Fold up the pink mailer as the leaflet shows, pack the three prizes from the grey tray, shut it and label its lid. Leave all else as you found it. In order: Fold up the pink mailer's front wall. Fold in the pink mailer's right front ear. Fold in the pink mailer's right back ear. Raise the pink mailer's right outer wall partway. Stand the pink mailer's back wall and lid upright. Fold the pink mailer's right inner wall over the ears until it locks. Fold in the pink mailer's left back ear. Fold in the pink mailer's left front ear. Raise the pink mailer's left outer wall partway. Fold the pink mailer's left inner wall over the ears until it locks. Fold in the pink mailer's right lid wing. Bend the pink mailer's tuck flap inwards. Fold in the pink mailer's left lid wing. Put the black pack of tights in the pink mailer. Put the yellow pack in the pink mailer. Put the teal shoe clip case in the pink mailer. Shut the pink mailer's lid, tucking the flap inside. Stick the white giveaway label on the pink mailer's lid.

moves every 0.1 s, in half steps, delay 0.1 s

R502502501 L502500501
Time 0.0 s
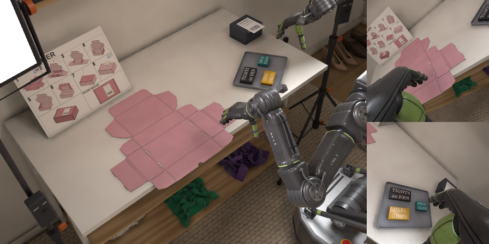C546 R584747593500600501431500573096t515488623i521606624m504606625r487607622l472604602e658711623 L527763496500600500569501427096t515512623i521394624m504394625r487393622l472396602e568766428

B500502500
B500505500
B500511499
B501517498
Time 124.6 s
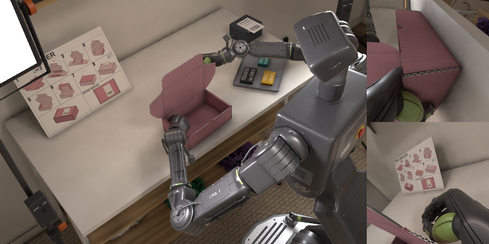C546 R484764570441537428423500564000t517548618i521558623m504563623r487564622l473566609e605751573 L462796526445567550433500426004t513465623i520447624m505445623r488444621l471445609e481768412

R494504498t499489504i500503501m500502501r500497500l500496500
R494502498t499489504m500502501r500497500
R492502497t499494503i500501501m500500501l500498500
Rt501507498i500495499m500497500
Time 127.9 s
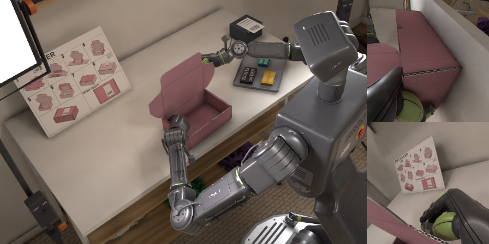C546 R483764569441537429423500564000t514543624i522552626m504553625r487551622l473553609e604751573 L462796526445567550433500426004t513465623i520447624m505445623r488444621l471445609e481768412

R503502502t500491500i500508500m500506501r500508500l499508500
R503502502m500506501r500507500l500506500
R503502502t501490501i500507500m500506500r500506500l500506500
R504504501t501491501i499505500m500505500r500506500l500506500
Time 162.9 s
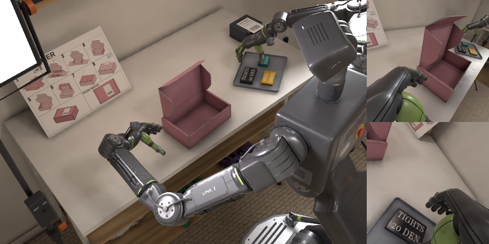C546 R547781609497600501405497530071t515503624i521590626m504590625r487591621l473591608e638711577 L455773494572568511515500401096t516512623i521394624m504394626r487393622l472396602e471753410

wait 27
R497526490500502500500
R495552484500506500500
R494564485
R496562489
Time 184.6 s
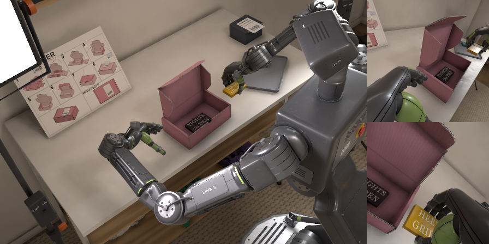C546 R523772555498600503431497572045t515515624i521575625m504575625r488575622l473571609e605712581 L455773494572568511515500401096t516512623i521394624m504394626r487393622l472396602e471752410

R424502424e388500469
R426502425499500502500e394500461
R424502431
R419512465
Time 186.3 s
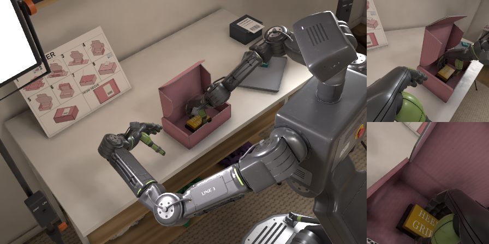C546 R488795540498600502431497572045t515515624i521575625m504575625r488575622l473571609e565727564 L455773494572568511515500401096t516512623i521394624m504394626r487393622l472396602e471753409

Rt500499500i501500500m500501500r500501500
Rt500498500i500502500m500502500r500503500l500503500
Rt500496500i500504500m500504500r500505500l500505500
Rt500494500i500508500m500508500r500509500l500515500
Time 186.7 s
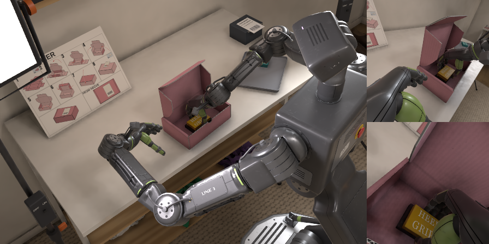C546 R488795540498600502431497572049t515513625i521577625m504577625r487577622l473573609e565727564 L455773494572568511515500401096t516512623i521394624m504394626r487393622l472396602e471753409

Rt500496500r500507500l500512500
Ri500504500
Rl500502500
R502468501t500501500
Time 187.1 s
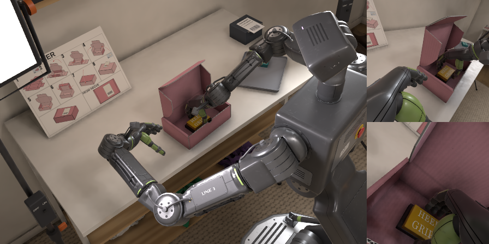C546 R488795540498600502431497572061t515508625i521584625m504584625r487585622l473586609e565727564 L455773494572568511515500401096t516512623i521394624m504394626r487393622l472396602e471753409

R502414501e504450508
R520396490e510438513
R551416471e518448516
R580452482e541468528 Le500504500
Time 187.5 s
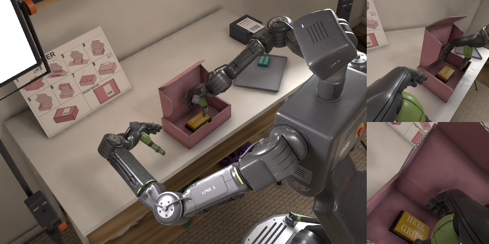C546 R493776537498600502431497572060t515509625i521584625m504584625r487585622l473587609e568716567 L455773494572568511515500401096t516512623i521394624m504394626r487393622l472396602e471752409

R597476517e572480544
R603498552e599492551
R600504577t500499500i500501500m500501500r500501500l500501500e620498549
R595506590t500497500i500503500m500503500r500503500l500503500e635498543
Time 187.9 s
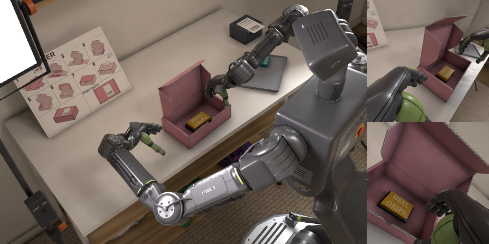C546 R511773543498600502431497572060t515509625i521584625m504584625r487585622l473587609e581713575 L455773494572568511515500401096t516512623i521394624m504394626r487393622l472396602e471752410

R590504594501496498500e642498530
R581506600501490498500e641496515
R575514608500484500500e644504500
R569510611500482500500e636500488
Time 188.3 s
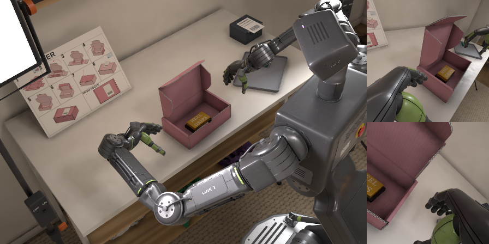C546 R529774565498600502427497568065t515507625i521587625m504587625r487588622l473590609e611713581 L455773494572568511515500401096t516512623i521394624m504394626r487393622l472396602e471752410

R567512612501480498500
R562512611502478501500
R564514612502478501500
R564512612501478498500
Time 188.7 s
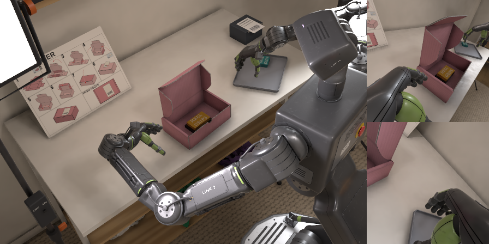C546 R543777589497600501417497556065t515507625i521587625m504587625r487588622l473590609e637714578 L455773494572568511515500401096t516512623i521394624m504394626r487393622l472396602e471752410

R562510611501478498500
R562510611502478501500
R562512611502478501500
R556512596501480498500
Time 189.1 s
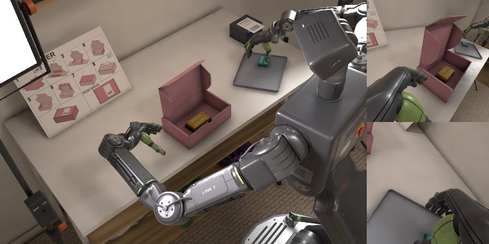C546 R557779614497600501409497542065t515507625i521587625m504587625r487588622l473590609e647715574 L455773494572568511515500401096t516512623i521394624m504394626r487393622l472396602e471752410

R544508578502484501500
R529506549502488501500
R511504518
hold
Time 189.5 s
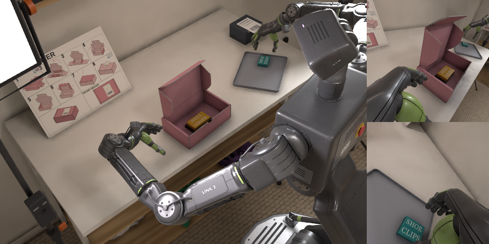C546 R565781629496600501405496532065t515507625i521587625m504587625r487588622l473590609e645717575 L455773494572568511515500401096t516512623i521394624m504394626r487393622l472396602e471752410

R500500497
hold
hold
hold
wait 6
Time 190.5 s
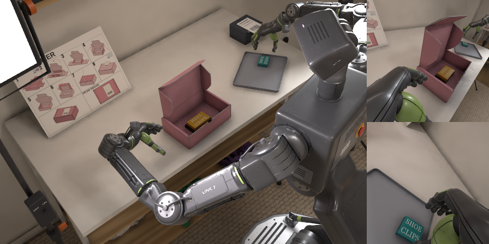C546 R565780629497600501405496532065t515507625i521587625m504587625r487588622l473590609e644717575 L455773494572568511515500401096t516512623i521394624m504394626r487393622l472396602e471752410

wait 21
R500528500e491500506
R499554502
R499562502
R500562500
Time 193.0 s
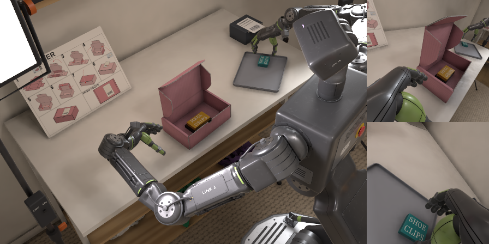C546 R565788629497600501405497532065t515507625i521587625m504587625r487588622l473590609e643717576 L455773494572568511515500401096t516512623i521394624m504394626r487393622l472396602e471752410

R498552499
R500540497
R501522498
hold
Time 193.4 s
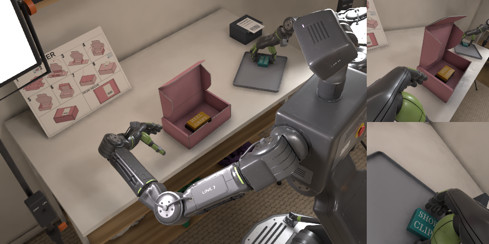C546 R564798629497600501405497532065t515507625i521587625m504587625r487588622l473590609e639721577 L455773494572568511515500401096t516512623i521394624m504394626r487393622l472396602e471752410

hold
Rt499506500i500494500m500494500r500494500l500496500
Rt499512500i500488500m500488500r500488500l500489500
Ri500488500m500488500r500488500l500489500
Rt500511500i500488500m500488500r500488500l500490500
